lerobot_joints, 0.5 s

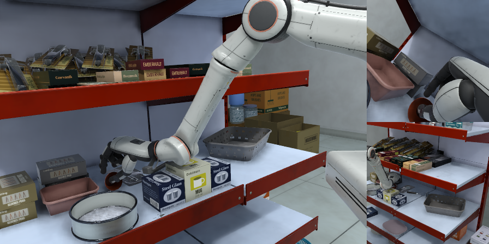R joints -66 64 83 5 -53 17, 366 802 52, 21 62 -76, 21 73 65, 8, tips 21 46 177, 22 88 178, 9 62 106, -14 57 93, -30 56 84. Torso joints 504. Camera -472 402 390, 97 16 -19, 15 -99 -5
{"j1.pos": -65.7, "j2.pos": 64.2, "j3.pos": 83.0, "j4.pos": 4.8, "j5.pos": -52.8, "j6.pos": 17.4, "grip.pos": 6, "thumb_x.pos": 21.2, "thumb_y.pos": 45.7, "thumb_z.pos": 176.8, "index_x.pos": 22.0, "index_y.pos": 88.3, "index_z.pos": 178.2, "middle_x.pos": 9.2, "middle_y.pos": 61.7, "middle_z.pos": 105.8, "ring_x.pos": -14.2, "ring_y.pos": 57.2, "ring_z.pos": 93.4, "little_x.pos": -30.3, "little_y.pos": 55.6, "little_z.pos": 84.4, "t1.pos": 503.5}

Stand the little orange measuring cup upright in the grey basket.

{"j1.pos": -65.7, "j2.pos": 64.2, "j3.pos": 83.0, "j4.pos": 4.9, "j5.pos": -52.8, "j6.pos": 17.4, "grip.pos": 0, "thumb_x.pos": 21.3, "thumb_y.pos": 56.0, "thumb_z.pos": 176.9, "index_x.pos": 23.1, "index_y.pos": 80.7, "index_z.pos": 178.3, "middle_x.pos": 9.2, "middle_y.pos": 61.5, "middle_z.pos": 105.7, "ring_x.pos": -14.3, "ring_y.pos": 57.1, "ring_z.pos": 93.5, "little_x.pos": -29.9, "little_y.pos": 55.7, "little_z.pos": 83.7, "t1.pos": 503.6}
